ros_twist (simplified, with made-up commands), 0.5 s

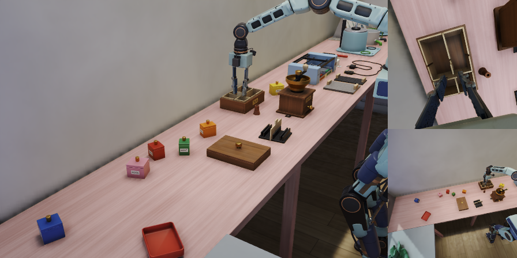R 693 97 858, 0 0 -100, -100 5 0, 38. Base. Camera -99 1704 1504, 50 -75 -43, -84 -54 -3

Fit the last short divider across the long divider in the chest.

twist: {linear: {x: -0.086, y: 0.068, z: 0.094}, angular: {x: -0.01, y: 0.00, z: -0.48}}
gripper: {position: 0.044}
cmd_vel: {linear: {x: 0.000, y: 0.000}, angular: {z: 0.000}}
